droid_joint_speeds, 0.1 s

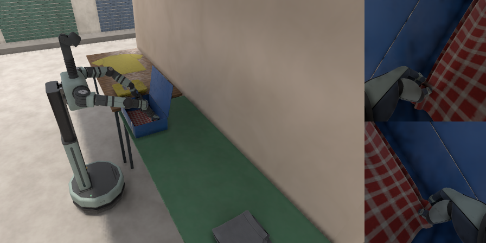R joints 79 20 62 63 32 14 -55, 608 -137 39, -10 -3 -99, 98 17 -11, 0, tips 12 37 102, 14 49 105, 3 49 104, -11 45 103. L joints 81 18 57 63 30 13 -51, 606 133 36, -11 2 -99, -98 17 11, 0, tips 12 -38 102, 17 -48 105, 3 -47 104, -11 -43 103. Torso joints 843. Base. Camera 40 -1771 1330, 37 71 -59, 89 -45 2

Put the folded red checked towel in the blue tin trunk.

[-0.07, -0.12, -0.01, -0.27, -0.03, -0.10, -0.02, 1.00, 0.000, 0.000, 0.000, 0.000, 0.000, 0.000, 0.000, 0.000, 0.000, 0.000, 0.000, 0.000, -0.08, -0.11, -0.02, -0.26, -0.05, -0.13, -0.05, 1.00, 0.000, 0.000, 0.000, 0.000, 0.000, 0.000, 0.000, 0.000, 0.000, 0.000, 0.000, 0.000, 0.000, 0.000, 0.000, 0.00]
